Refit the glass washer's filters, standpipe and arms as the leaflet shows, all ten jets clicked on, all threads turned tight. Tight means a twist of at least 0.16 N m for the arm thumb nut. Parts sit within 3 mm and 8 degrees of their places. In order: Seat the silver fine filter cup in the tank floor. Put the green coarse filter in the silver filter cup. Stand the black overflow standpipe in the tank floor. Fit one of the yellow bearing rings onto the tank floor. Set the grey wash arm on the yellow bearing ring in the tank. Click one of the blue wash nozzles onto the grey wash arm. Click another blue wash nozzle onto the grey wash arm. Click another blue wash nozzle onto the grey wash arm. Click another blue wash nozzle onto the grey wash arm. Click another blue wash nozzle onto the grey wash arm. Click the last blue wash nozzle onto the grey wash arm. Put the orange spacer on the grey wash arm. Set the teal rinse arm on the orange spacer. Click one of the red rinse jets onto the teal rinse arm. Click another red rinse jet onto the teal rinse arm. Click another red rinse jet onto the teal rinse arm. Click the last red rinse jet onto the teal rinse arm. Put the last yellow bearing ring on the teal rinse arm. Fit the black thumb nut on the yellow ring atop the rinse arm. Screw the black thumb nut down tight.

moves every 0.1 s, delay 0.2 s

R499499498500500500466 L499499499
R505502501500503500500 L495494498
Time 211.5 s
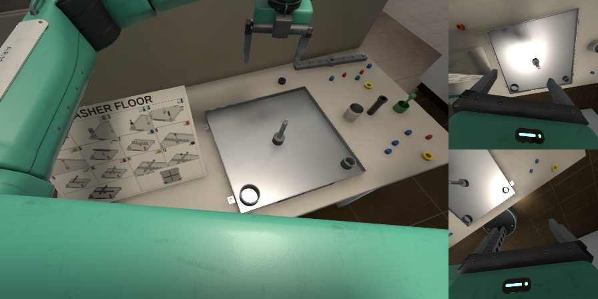C560 R626569307500600499600500492110e663552231 L529585362500600499600500493110e439546342 E504560

R515506504500507500500 L489485497
R527512508499511500500 L478480495e481482498
R537519512499515500500 L467480492e469477496
R541525515499518500500 L458481492e461486495
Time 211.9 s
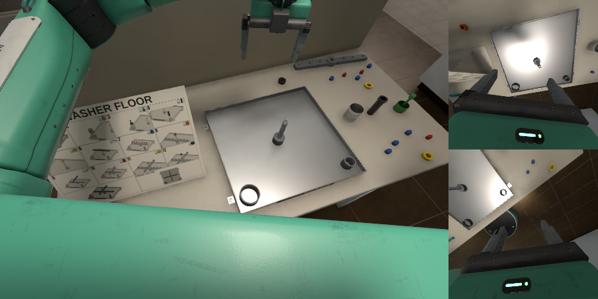C560 R631571308500600499599500485076e662548228 L526581361500600499600500493110e437545342 E504560

R541528517498519500500 L452483491e458489493
R536531520497518500500 L450483492e454481488
R530534521497518501500 L449483492e455484486
R517534522497517501500 L449483492e456492485
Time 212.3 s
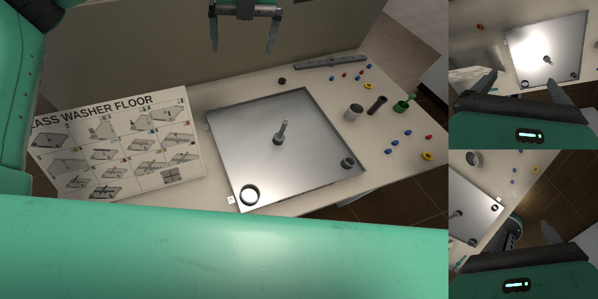C560 R649583316498600495591500459076e663547227 L507573358500600500600500493110e421537340 E504560

R503533523497515501500e497541533 L448484492e457496484
R488532527497515502500e494533535 L448486493e457490479
R477530533496517503500e493526539 L447488494e456487475
R471527537496518504500e490524544 L447492494e458496475
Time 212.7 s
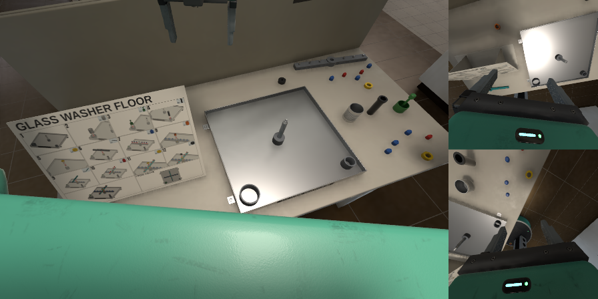C560 R654600328493599491577500436076e662567242 L482566355500600500600500493110e395530329 E504560

R471523540496518504500e488519545 L447497494e460506476
R474521543496517505500e486513546 L448503494e462511475
R477519545497517506500e483513547 L451509493e463514474
R479519545497517507500 L460513494e471514478
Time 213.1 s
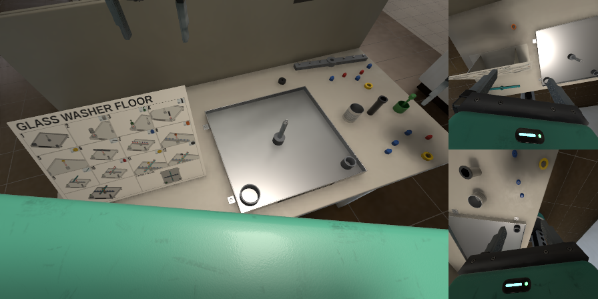C560 R643610343484598487559499419076e658573256 L462564353500600500600500493110e380530320 E504560

R482520545497517507500 L473514496e481511485
R485524544497516508500 L486511497
R487528542498516509500 L495504498
R489534535498516509500
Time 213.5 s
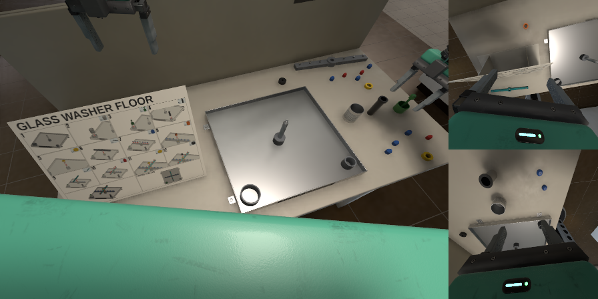C560 R635619364471595487536498407076e650580276 L448570351500600499600500493110e368536310 E504560

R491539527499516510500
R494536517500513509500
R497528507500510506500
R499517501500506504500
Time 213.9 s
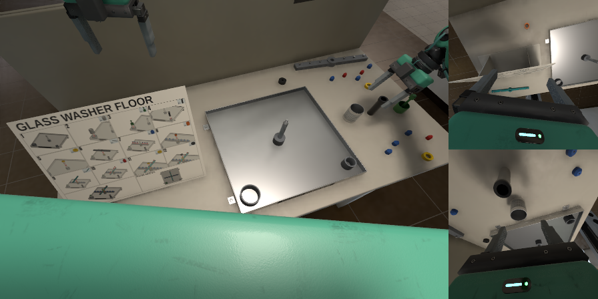C560 R630635378455589492513498401076e639586290 L447571350500600499600500493110e366536309 E504560

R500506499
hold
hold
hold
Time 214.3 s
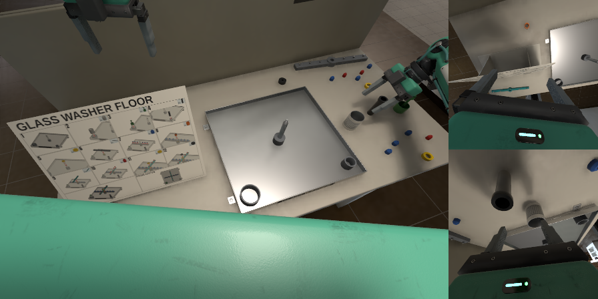C560 R630641380450587495506498400076e636590291 L447571350500600499600500493110e366536309 E504560

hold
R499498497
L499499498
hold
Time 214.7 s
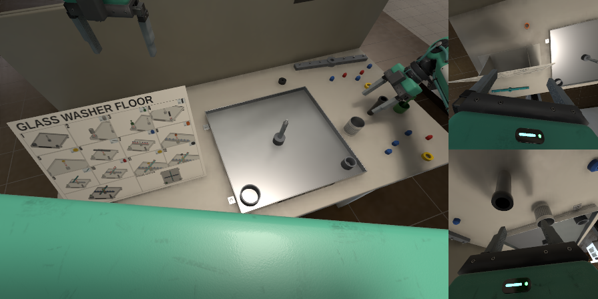C560 R630641380450587495507498400076e636590291 L447571350500600499600500493110e366536309 E504560

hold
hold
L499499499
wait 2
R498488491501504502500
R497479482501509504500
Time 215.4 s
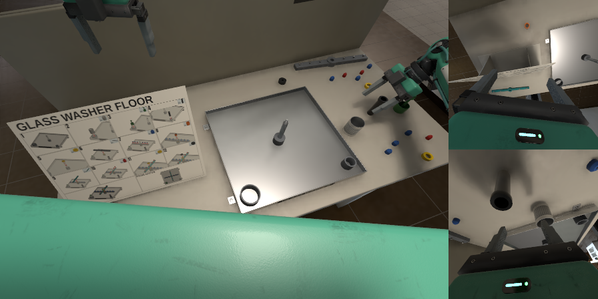C560 R630641379450587495507498400076e637590291 L447571350500600499600500493110e366536309 E504560

R496485467501513507500
R494496458501514508500
R495507465500512507500
R496513479500509506500
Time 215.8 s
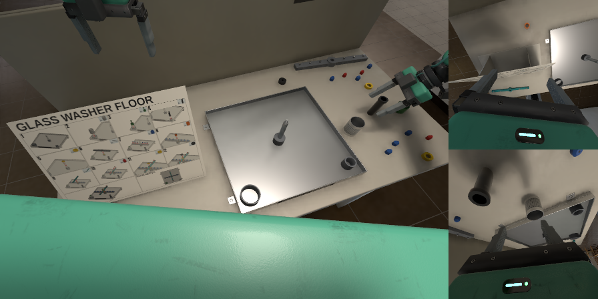C560 R628636369444583504492499400076e645591278 L447571350500600499600500493110e366536309 E504560

R497511491500505504500
hold
hold
hold
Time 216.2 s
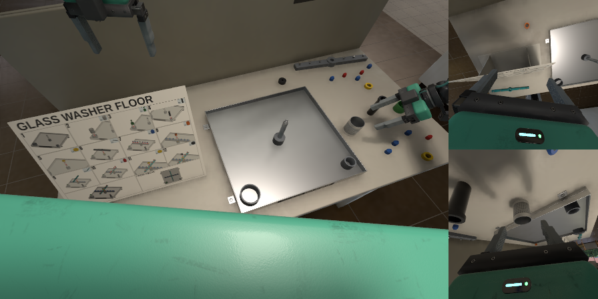C560 R627640362440579511481499402076e650593263 L447571350500600499600500493110e366536309 E504560

hold
hold
hold
hold
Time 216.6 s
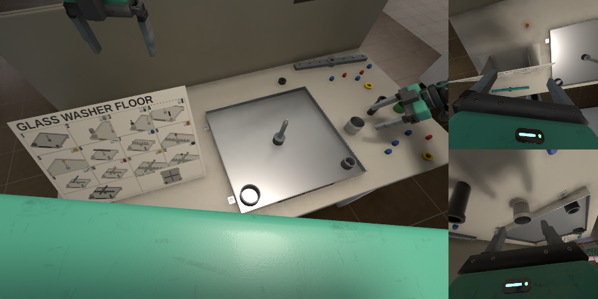C560 R627640362439579511481499402076e650593263 L447571350500600499600500493110e366536309 E504560

hold
R499499499
hold
R499500500
hold
R499499499
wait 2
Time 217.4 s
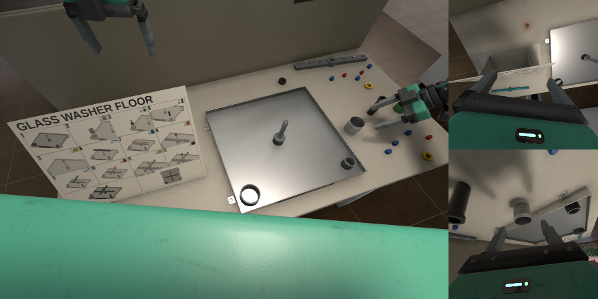C560 R627640362439579511481499402076e650593263 L447571350500600499600500493110e366536309 E504560

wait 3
R492507501
R486515503501500500500
R483520503
R484520503
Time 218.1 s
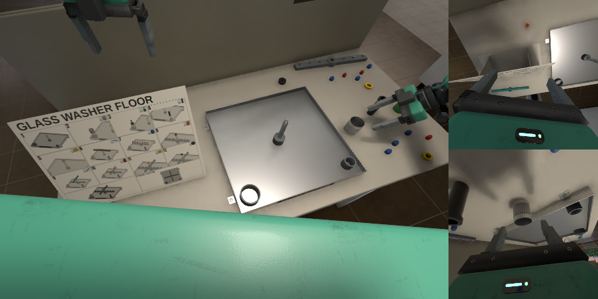C560 R625643363439579511481499402076e650594264 L447571350500600499600500493110e366536309 E504560

R484518502
R487514501
R492508500
hold
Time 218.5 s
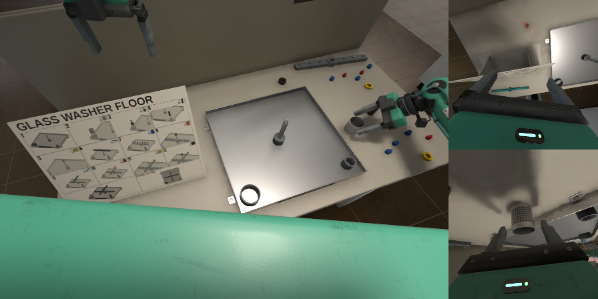C560 R618652364439579511481499402076e647599265 L447571350500600499600500493110e366536309 E504560

hold
R500498499500501500469
hold
hold
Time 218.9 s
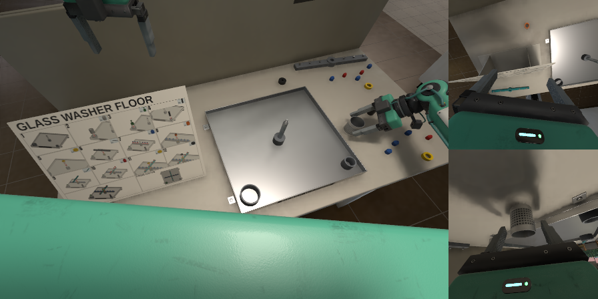C560 R617653364439579511481499402076e646600265 L447571350500600499600500493110e366536309 E504560

hold
hold
hold
R500493499500500500492
R499486498500499500500
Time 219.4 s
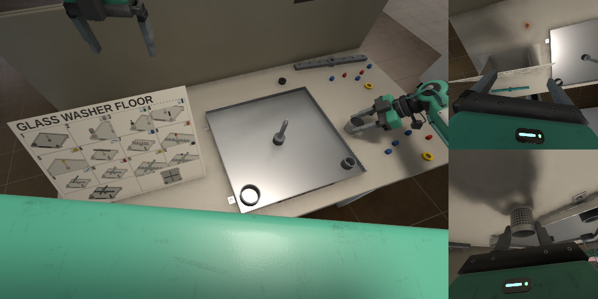C560 R617653364439579512480499402050e646600265 L447571350500600499600500493110e366536309 E504560

R494478495500497499500
R487474491500494500500
R477473484500492500500
R467476477500491500500
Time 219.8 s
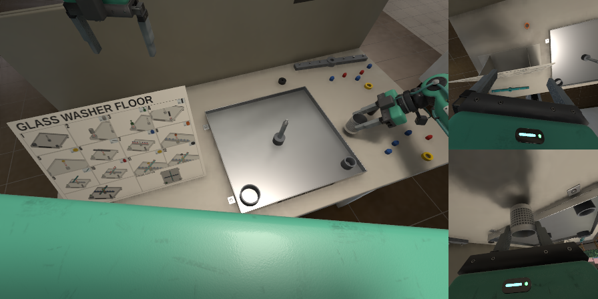C560 R615646363440579510483499401050e648598264 L447571350500600499600500493110e366536309 E504560

R460482473500490500500
R457486471500489501500e501503494
R456490470500489501500
R456492470500490501500
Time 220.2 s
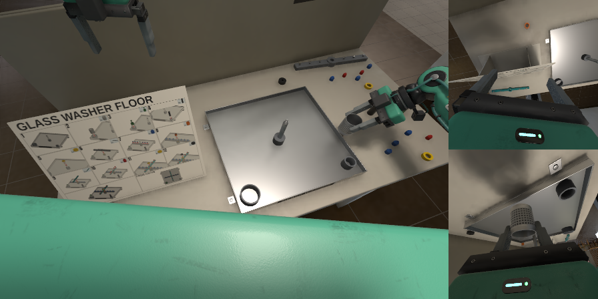C560 R601637353439579501497499400050e650594261 L447571350500600499600500493110e366536309 E504560

R456493470500490500500
R456495470500489500500
R456497470499489501500
R456497471499490501500
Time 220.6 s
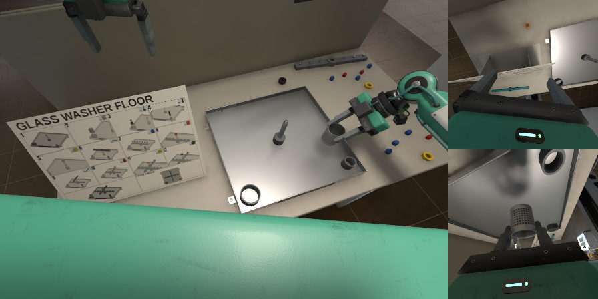C560 R582634340440579492513500401050e651595259 L447570350500600499600500493110e366536309 E504560

R456498471500490500500
R457499470500489500500
R456499470500489500500
R457499470500490500500
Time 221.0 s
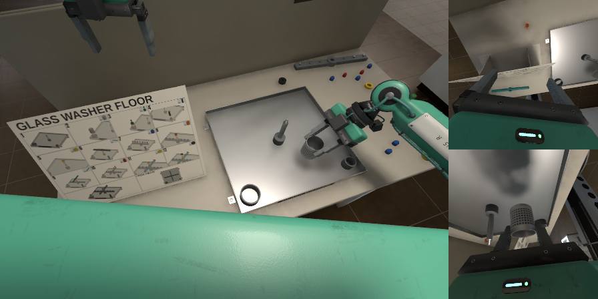C560 R562633327442579482529499404050e648599261 L447570350500600499600500493110e367536309 E504560

R457501470500490501500
R458502471500490501500
R460504473500490500500
R465507476500491500500
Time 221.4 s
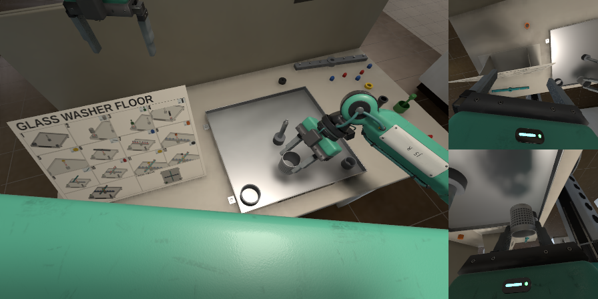C560 R541634313445579471546499411050e640608268 L447570350500600499600500493110e367536309 E504560

R476511483500493500500
R487512490500496500500
R495507495500498500500
R499502498
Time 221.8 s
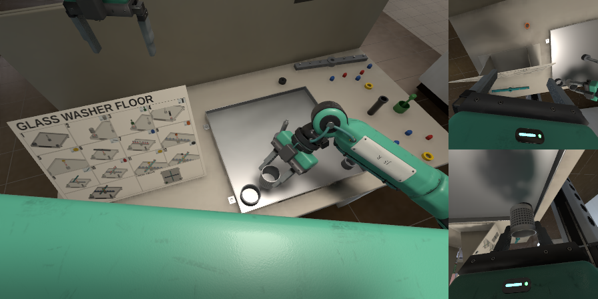C560 R530638305449579466555499416050e634613272 L447570350500600499600500493110e367536309 E504560

hold
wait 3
R501499499
R502499499
hold
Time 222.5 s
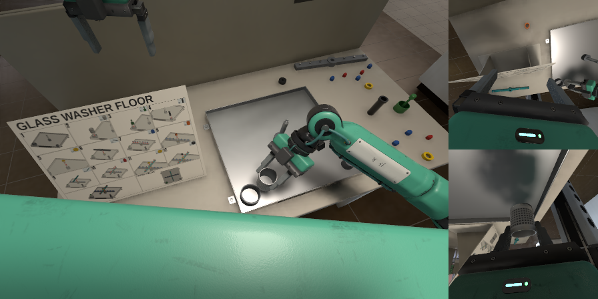C560 R530639305449579465555499417050e633615272 L447570350500600499600500493110e367536309 E504560

hold
hold
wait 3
R489500492
R477500485
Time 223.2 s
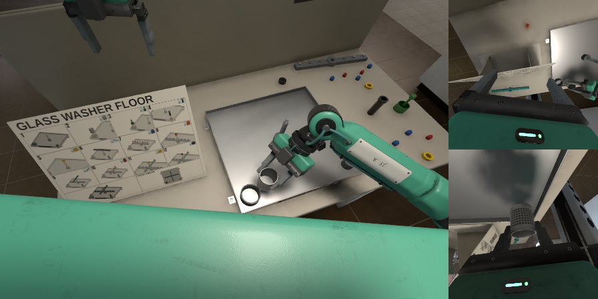C560 R530639305449579465555499417050e633615272 L447570350500600499600500493110e367536309 E504560

R474500482
R477500484
R486504490
R496508497
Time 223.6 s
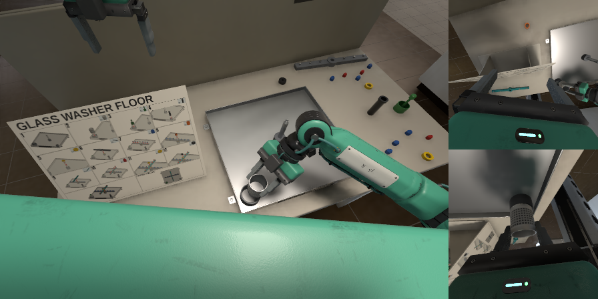C560 R521640299449579465555499417050e629618274 L447570350500600499600500493110e367536309 E504560

R501512499
R501515499
R501516499
R501514499
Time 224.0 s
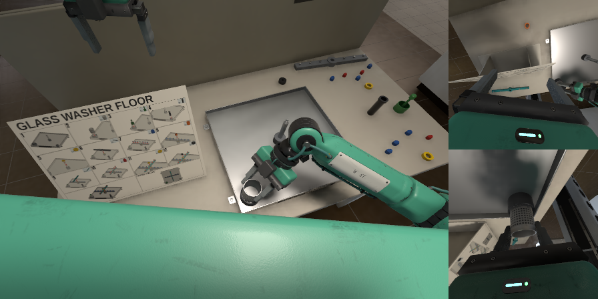C560 R519644298449579465555499417050e626621274 L447570350500600499600500493110e367536309 E504560

R500509499
hold
hold
R500500499500500500518
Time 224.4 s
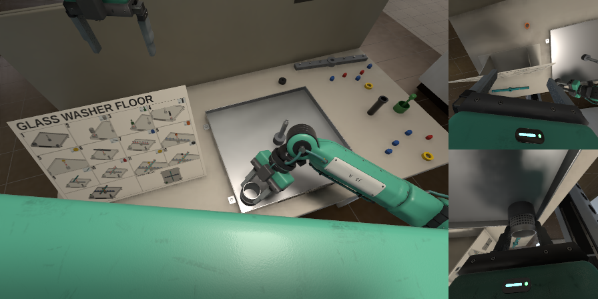C560 R519649298449579465555499417050e626622271 L447570350500600499600500493110e367536310 E504560

hold
hold
R501499499
hold
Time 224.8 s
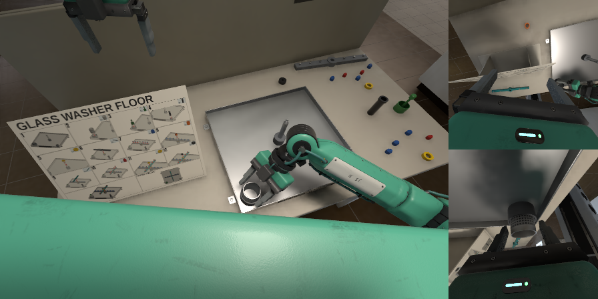C560 R519649298449579465555499417068e626622271 L447570350500600499600500493110e367536309 E504560

hold
R500499499
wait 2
R500490499
R500480499
R500478499
R500481499
R500488499
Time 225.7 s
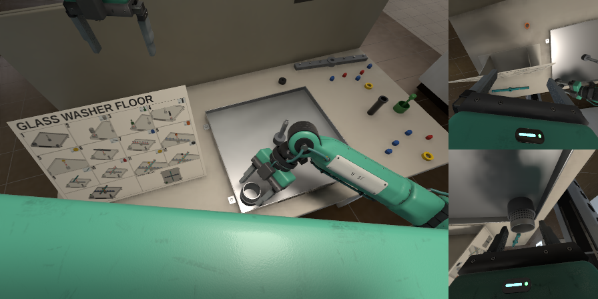C560 R519645298449579465555499417068e626621273 L447570350500600499600500493110e367536309 E504560

hold
hold
R501500499
hold
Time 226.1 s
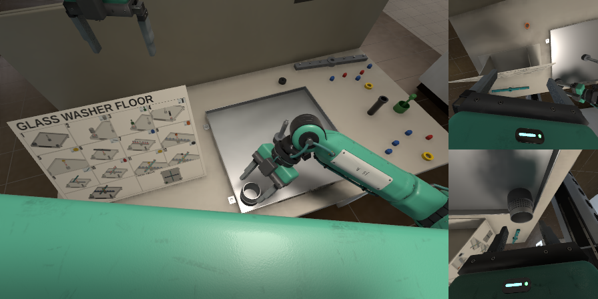C560 R519640298449579465555499417068e626620275 L447570350500600499600500493110e367536309 E504560

hold
R500498499 L500498499
R500494499e498497499 L500494499e501495501
R500489499e498491498 L501489498e501489501
R500484499e499485499 L501484498e501484501
R501480499e500481500 L500480498e501481501
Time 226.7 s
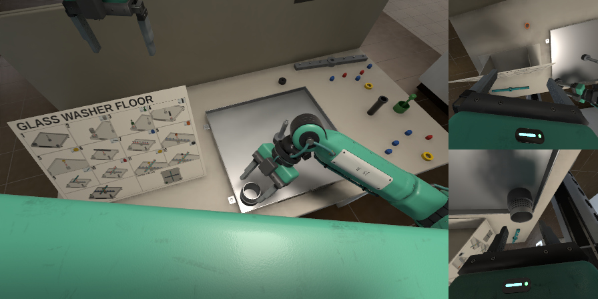C560 R519640298449579465555499417068e626619274 L447570350500600499600500493110e367535309 E504560

R501476499e500478502 L500475499e501478501
R500473499e500478503 L500472499e502478501
R500476499e499479502 L501475499e502479502
R500479499e500479500 L501479499e501480501
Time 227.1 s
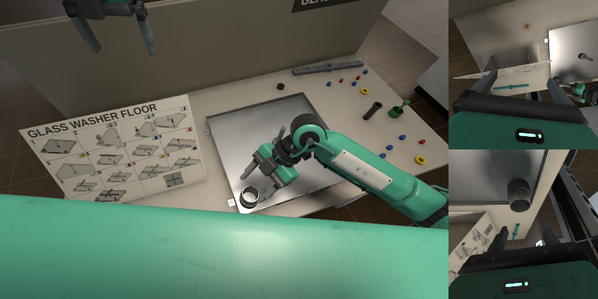C560 R519639298449579465555499417068e626619275 L447569350500600499600500493110e367534309 E504560

R500478499e500479500 L500478498e501479501
R500477499e500479501 L500477498e501479501
R500480498e500479500 L500479498e501480501
R501480499e500479500 L501480499e501480501
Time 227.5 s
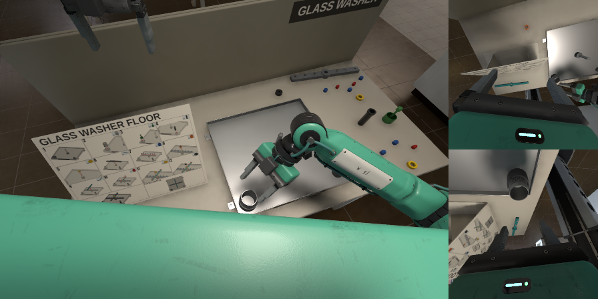C560 R519639298449579465555499417068e626620275 L447569350500600499600500493110e367536309 E504560

R501479499e500479500 L501479499e501480501
R500478499e500479501 L501478499e501480501
R500479499e500480501 L500478498e501480501
R500479499e500481501 L500479498e501480501
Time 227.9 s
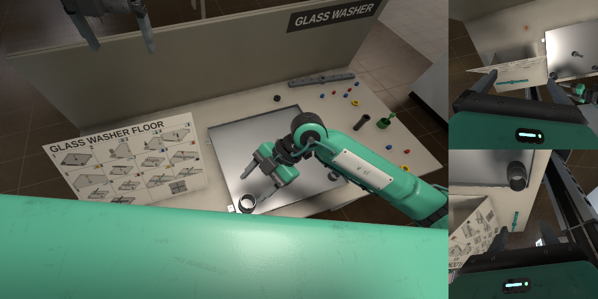C560 R519639298449579465555499417068e626620275 L447569350500600499600500493110e367536309 E504560

R500480499e500481500 L500480499e501481501
R500480499e500480500 L501479499e501481501
R501480499e500480500 L501480498e501480501
R501480499e500480500 L500480498e501481501
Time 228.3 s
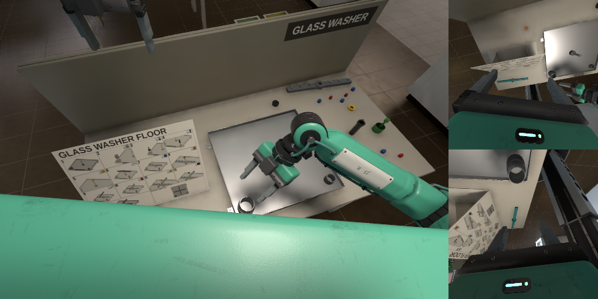C560 R519638298449579465555499417068e626620275 L447569350500600499600500493110e367535309 E504560

R500480498e500480500 L500479499e501481501
R500481498e500480500 L500481499e501481501
R500485499e500482498 L501485498e500483501
R500491499e499488498 L501491498e500489501
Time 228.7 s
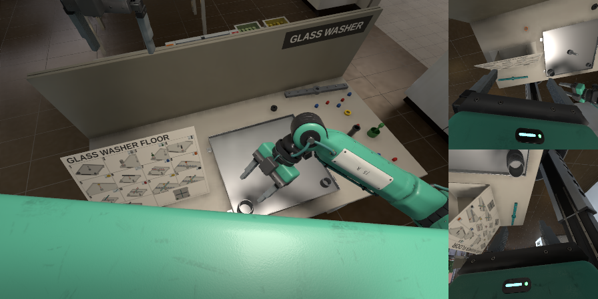C560 R519639298449579465555499417068e626619275 L447569350500600499600500493110e367535309 E504560

hold
L500499499
hold
hold
